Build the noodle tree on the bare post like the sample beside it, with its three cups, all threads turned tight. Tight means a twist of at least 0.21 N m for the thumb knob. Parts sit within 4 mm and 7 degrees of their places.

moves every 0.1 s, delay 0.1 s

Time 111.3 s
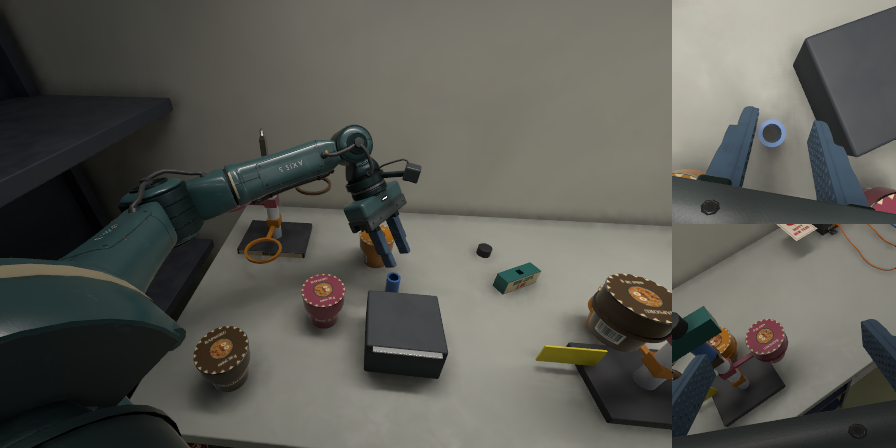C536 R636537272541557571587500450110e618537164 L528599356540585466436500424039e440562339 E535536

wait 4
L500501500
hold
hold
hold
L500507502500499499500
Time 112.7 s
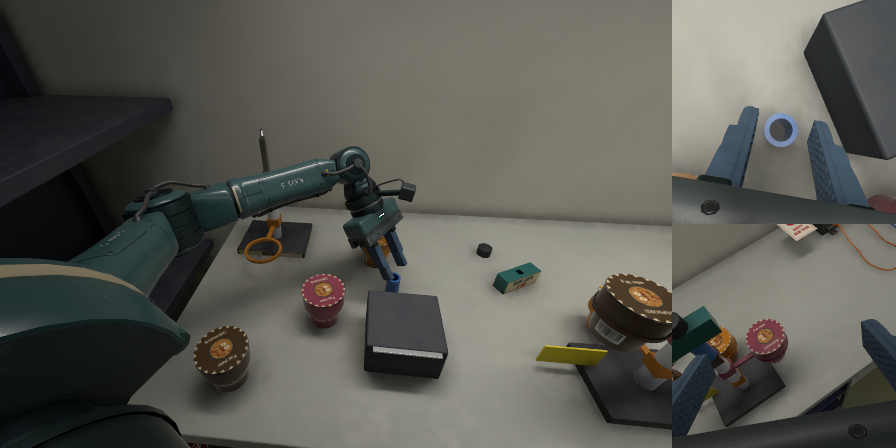C536 R636537272541557571587500450110e618537164 L528610357541585466436500423039e440565338 E535536

L500513500
L500504500
hold
hold
L500500500499500500462
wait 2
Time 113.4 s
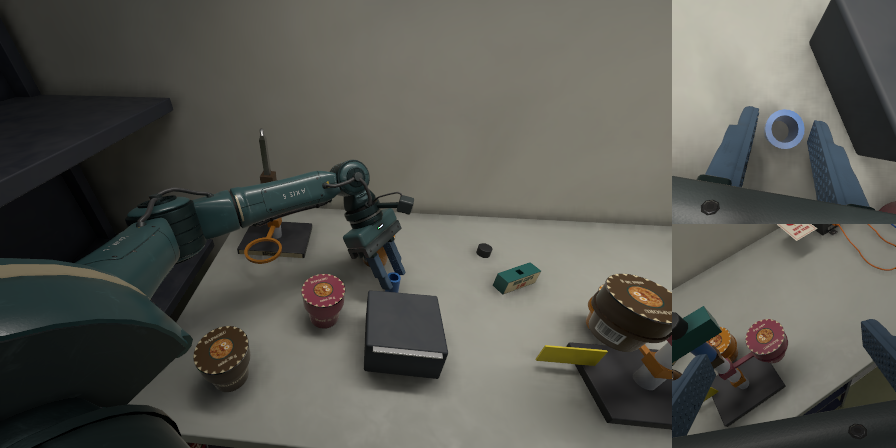C536 R636537272541557571587500450110e618537164 L528614357541585466436500423035e440568338 E535536

hold
hold
hold
L500493500
L499481500
L498471501
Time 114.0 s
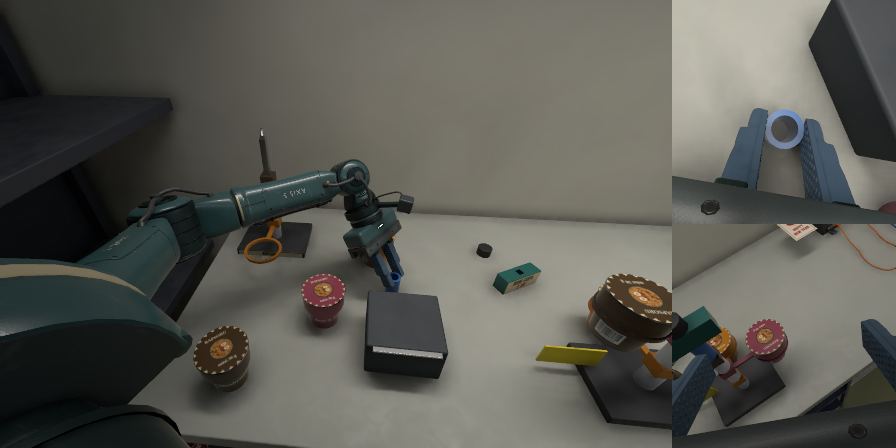C536 R636537272541557571587500450110e618537164 L528613357541584465436500423026e440567338 E535536

L496465503500499500500
L490461508500496500500
L483459515500493500500
L477459520500491500500
L476460521500490500500
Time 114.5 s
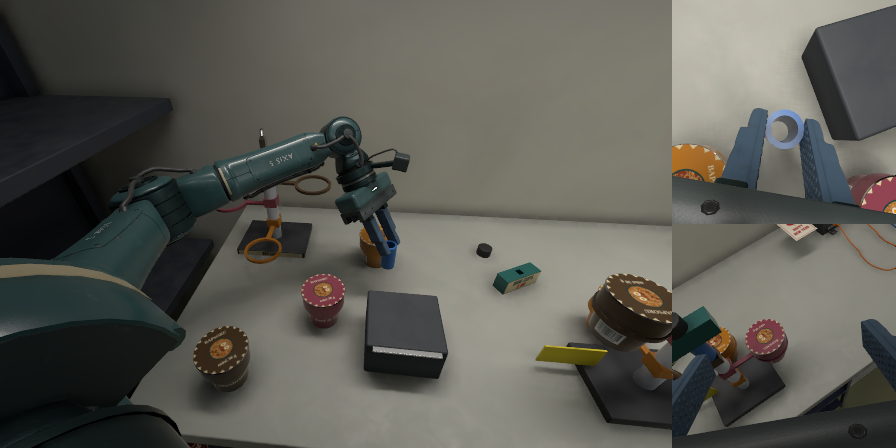C536 R636537272541557571587500450110e618537164 L523594361543585469441500419026e437560339 E535536

L475460522500490500500
L475459523499490500500
L475460522499490500500
L474460522500490500500
L474460523500490501500
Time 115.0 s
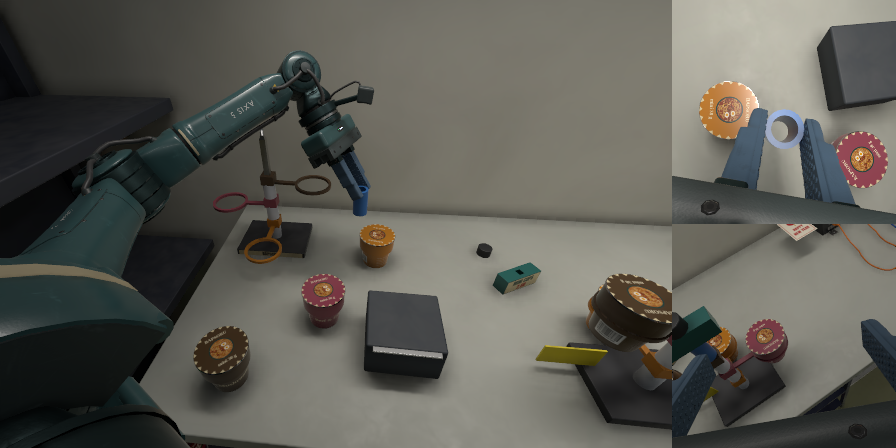C536 R636537272541557571587500450110e618537164 L510571373549584477458499409026e430551338 E535536

L475459523500490501500
L475460523500490500500
L475461522501490500500
L473461524501489500500
L472465525500488500500
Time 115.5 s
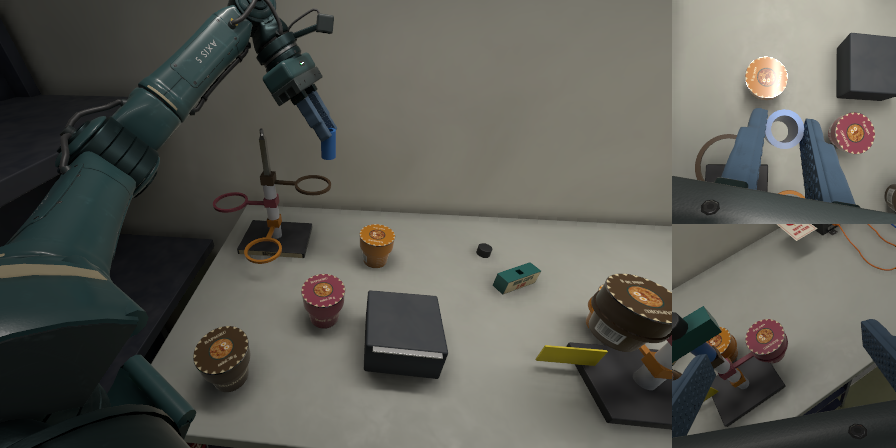C536 R636537272541557571587500450110e618537164 L495549385552584487476499403026e431541339 E535536

L468473529500487500500
L464485533500485501500
L465498532500485501500
L471508527501488500500
L481511518501492500500
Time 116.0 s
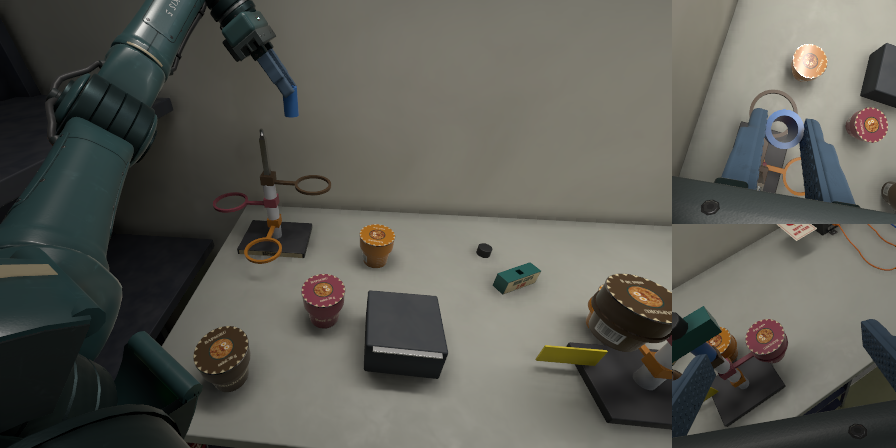C536 R636537272541557571587500450110e618537164 L477537401553585500502499400026e434530339 E535536

L491507508
hold
hold
hold
L491500496
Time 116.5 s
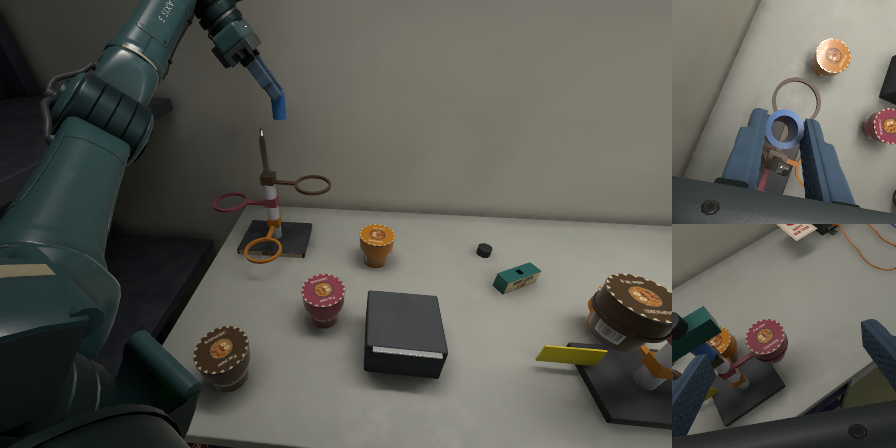C536 R636537272541557571587500450110e618537164 L472540406553585504509499400026e433530338 E535536

L482499492
L478499490501500500500
L480500491
L488506494
L496511498499500500500
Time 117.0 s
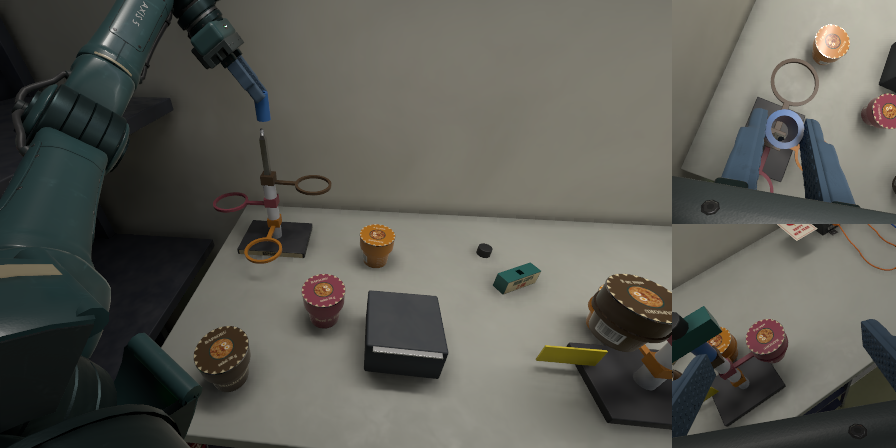C536 R636537272541557571587500450110e619537164 L464540402553585505509501400026e425533336 E535536

L500513500
L501513500
L500513500
L500513500
L500508500
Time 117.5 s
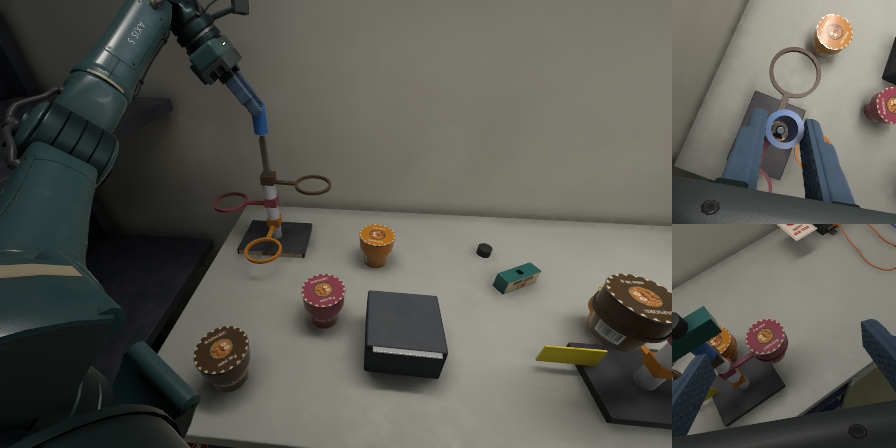C536 R636537272541557571587500450110e618537164 L463546401553585504509500400026e421537335 E535536

hold
hold
L500509500
L500518500
L500528501
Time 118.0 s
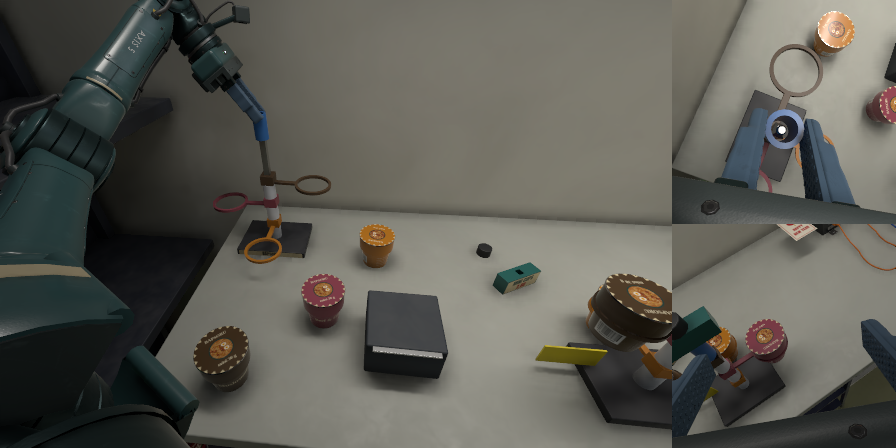C536 R636537272541557571587500450110e618537164 L463550401553585504509500400026e420539334 E535536

L500533501
L500530501
L499523501
L499518501
L499513501
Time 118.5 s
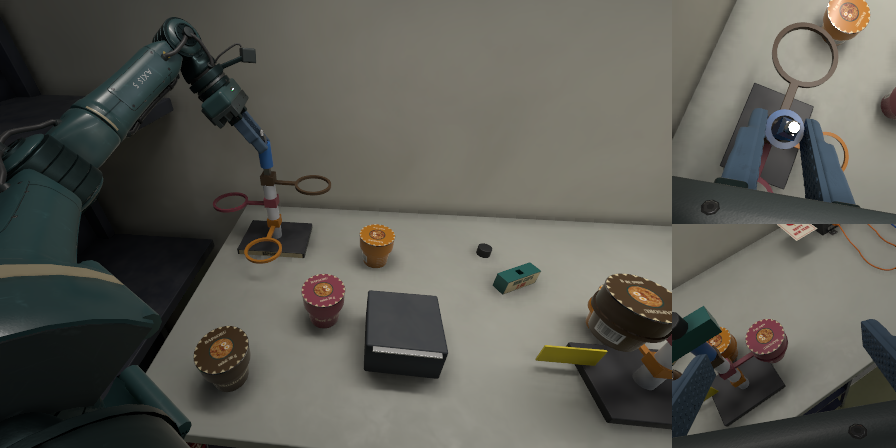C536 R636537272541557571587500450110e618537164 L463565401553584504508500400026e415545331 E535536

L499507501
hold
hold
L499500501500500501512
hold
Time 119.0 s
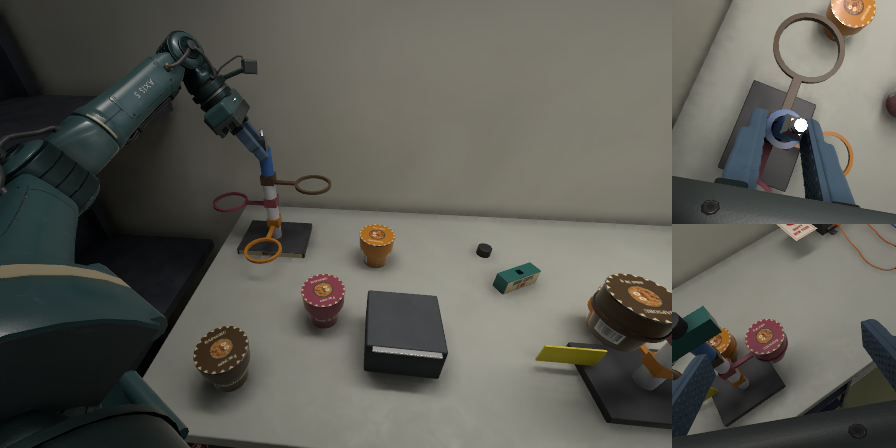C536 R636537272541557571587500450110e618537164 L463568401553585504508500400026e414546331 E535536

hold
hold
L499498499
L489494499
L478490498
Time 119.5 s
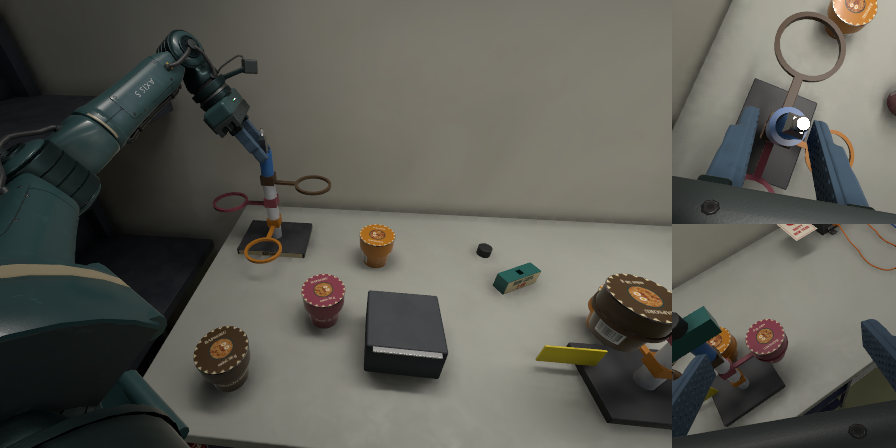C536 R636537272541557571587500450110e618537164 L462568401553585504508500400038e414546331 E535536

L473488498
L474488498
L485493499
L495498500
hold
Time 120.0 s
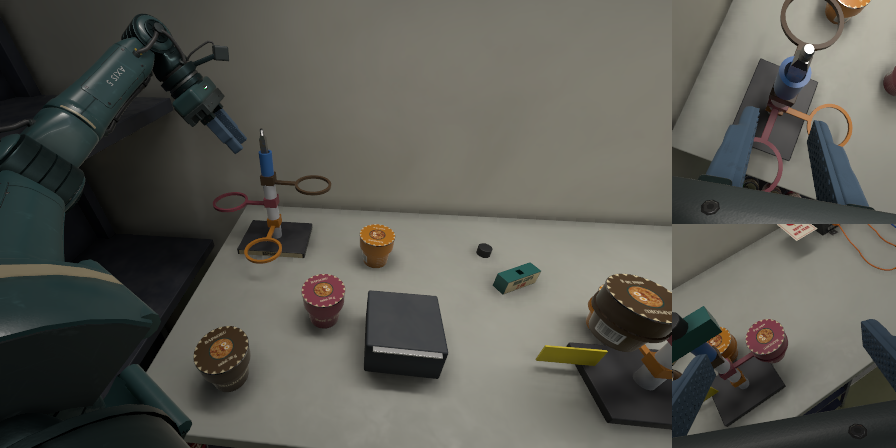C536 R636537272541557571587500450110e619537164 L451563400553585504508500400038e411544329 E535536

hold
L509488497501499499516
L519475495
L526465492500499498500e508490504
L530461491500498497500
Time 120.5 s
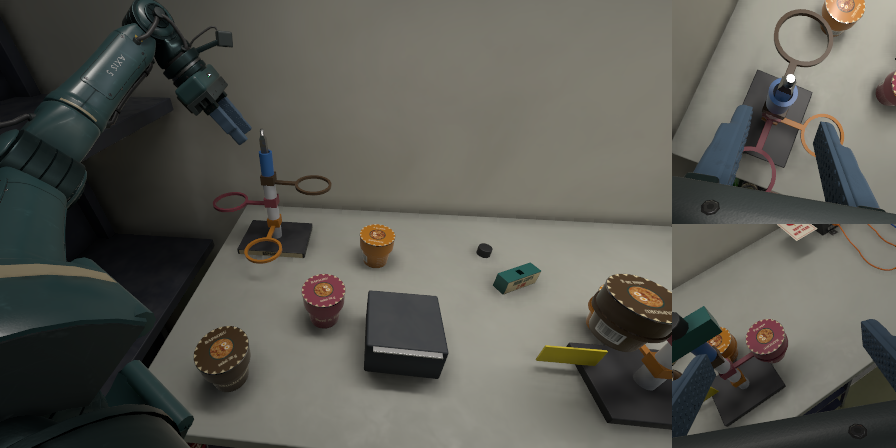C536 R636537272541557571587500450110e619537164 L456555399554584506510500400052e412543329 E535536

L532458491500498497500
L534459491500498497500
L540466489500498497500
L544476488500498496500
L547491487501497496500
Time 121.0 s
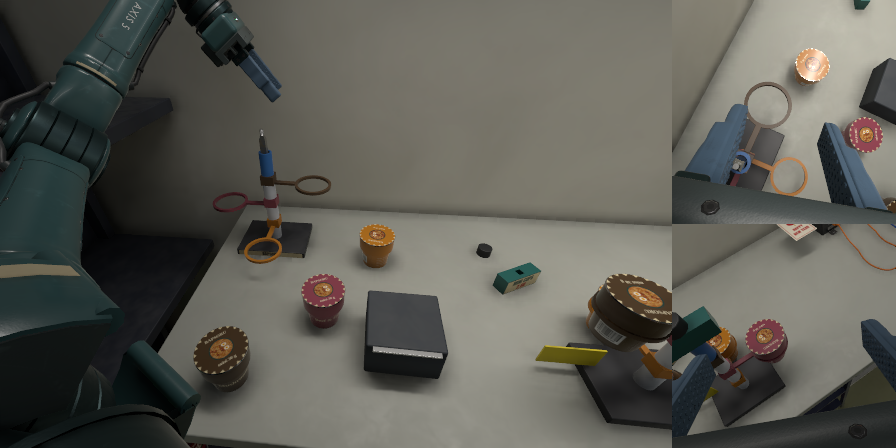C536 R636537272541557571587500450110e618537164 L476535394558581508514500401054e420536334 E535536

L549505487501497496500
L548518487500497496500
L545526488500498496500
L543530489500498496500
L542531490500497496500
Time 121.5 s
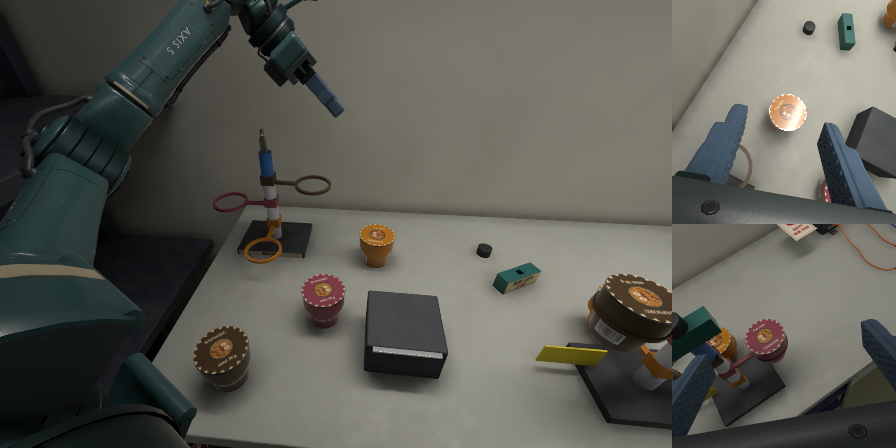C536 R636537272541557571587500450110e618537164 L502542387563577513519500402054e423541336 E535536

L541531489501497496500
L541530489501498496500
L541530490500498496500e511511504
L542531490500498496500e512510504
L542531489501497497500
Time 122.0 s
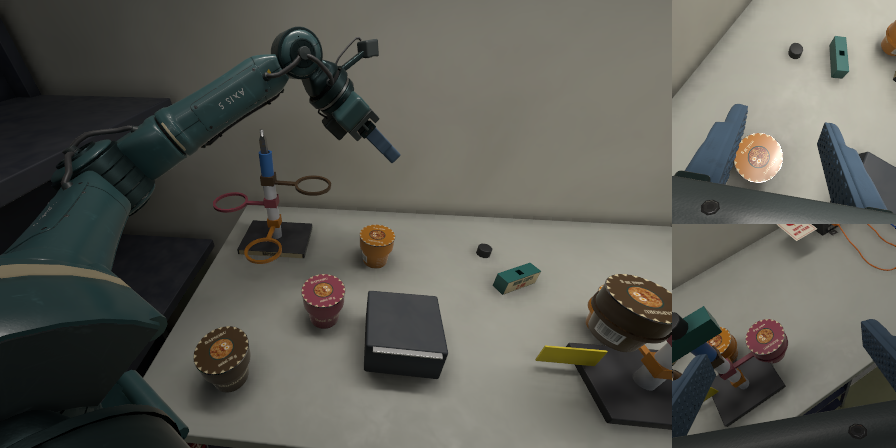C536 R636537272541557571587500450110e618537164 L525559381568572516524500403054e427548337 E535536

L542531489501497497500
L541530489501498496500
L541530489501498496500
L542531489501497497500
L541530490501497497500
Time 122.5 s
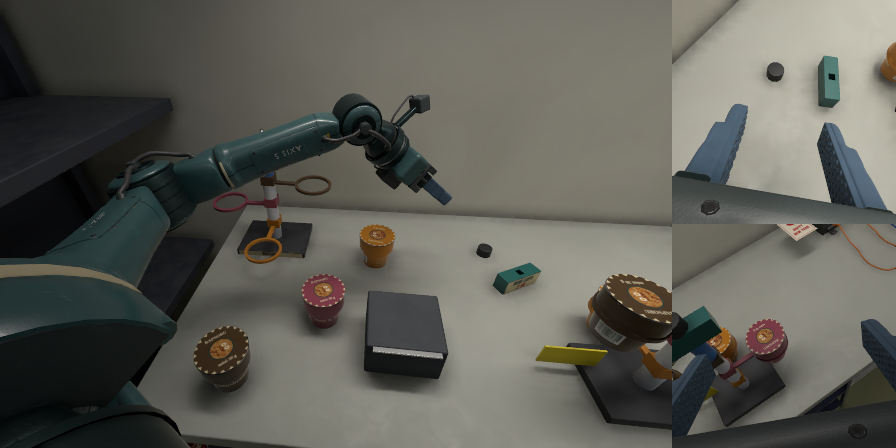C536 R636537272541557571587500450110e619537164 L549576375571567521528500404054e438556340 E535536

L542531490501497496500
L542531490501497496500
L542530489501497497500
L541531490501497497500
L541531490501498496500
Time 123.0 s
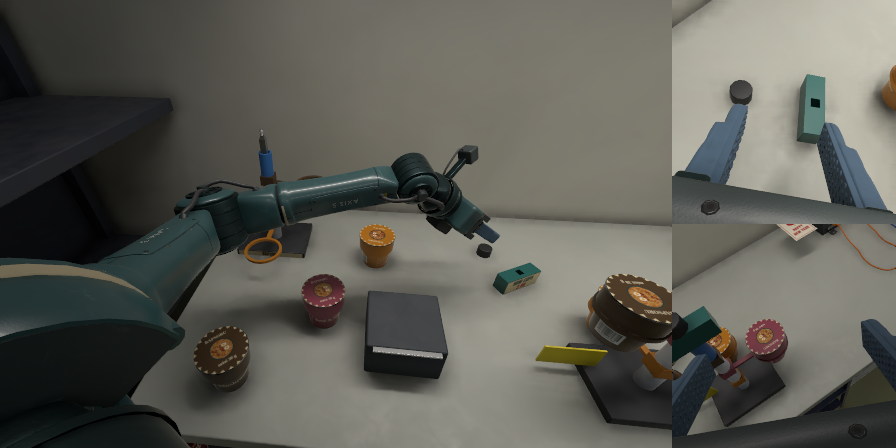C536 R636537272541557571587500450110e618537164 L572593369574562526533500406054e456565340 E535536

L540530490502498497500
L535526492501497497500
L527520494
L514511497501499499500
L504504499
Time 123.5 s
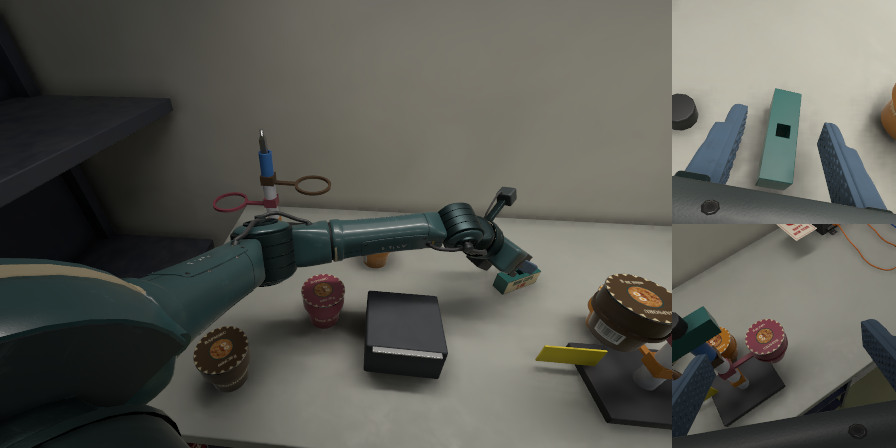C536 R636537272541557571587500450110e618537164 L591607364576558529536500407054e474575334 E535536

hold
hold
L504508502
L508516503499499500500
L510521503
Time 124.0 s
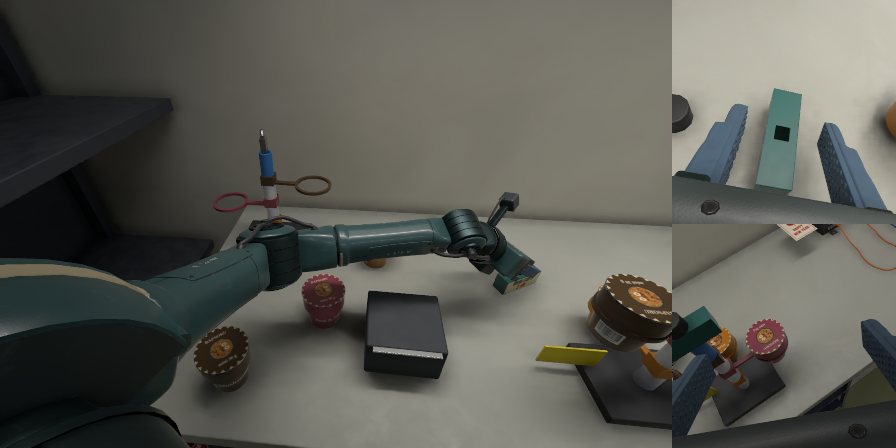C536 R636537272541557571587500450110e619537164 L592610365576557530537500407054e476576333 E535536

L510522503
L507521502
L504518501
L502510501
hold
